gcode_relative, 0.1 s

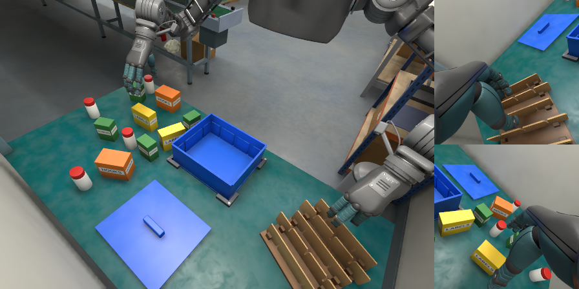R 438 -340 181, 1 0 -100, 99 15 1, 96, tips 15 -12 123, 21 106 124, 4 106 125, -13 107 122. L 564 340 172, -1 0 -100, -90 44 1, 43, tips 15 -17 124, 24 -74 126, 6 -76 125, -10 -40 66. Base. Camera 922 167 630, -61 -27 -74, -48 87 8

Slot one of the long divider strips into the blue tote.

T2 G91 G1 X0.1 Y7.7 Z-19.4 A-0.1 B-0.2 C-2.3 S24.6
T2 M100 (thumb) 0.0 -3.1 0.0
T2 M100 (middle) 0.0 3.4 0.0
